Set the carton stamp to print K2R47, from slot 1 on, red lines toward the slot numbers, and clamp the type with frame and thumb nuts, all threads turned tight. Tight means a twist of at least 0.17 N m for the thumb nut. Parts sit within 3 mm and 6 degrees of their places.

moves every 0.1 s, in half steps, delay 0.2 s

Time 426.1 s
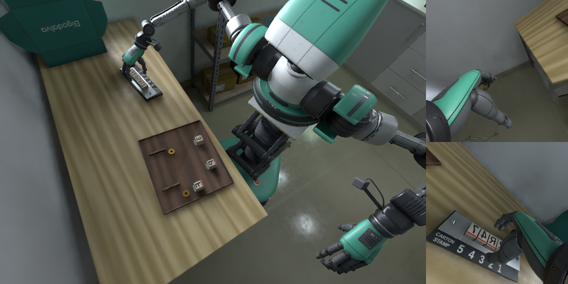C560 R424679442497600498425497434061t515506625i524582625m507582625r490540564l479539558e515606491 L602653258500600500572500569096t515512623i521394624m504394625r487393622l472396602e690624318

R556478390500498500500t500510500i500496500m500496500
R558492386t500502500
R558498383499496498500t500499500i500499500m500499500
R558500383500496497500t500503500i500499500m500499500
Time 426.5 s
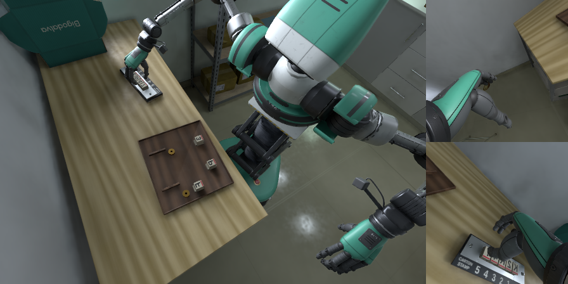C560 R434670422496600499426497433038t515519625i524573625m507573625r490540566l479539559e517598490 L602653258500600500572500569096t515512623i521394624m504394625r487393622l472396602e690624318

R559502385500496497500t500506499i500498499m500497499
R559502385499494498500t500502500i500499500m500499500e442548482
R558500386499494498500t500501500
R557500384499494498500
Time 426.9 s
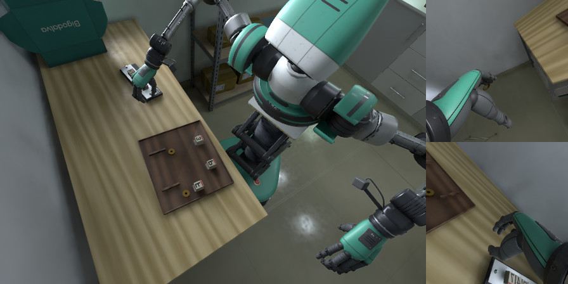C560 R447670396497600500428498431033t515522624i524570625m507570625r490540566l479539559e509597484 L602653258500600500572500569096t515512623i521394624m504394625r487393622l472396602e690624318

R557502384502494499500
R557500384500494500500e423664415
R557500384499496498500e438654389
R559498385502494499500
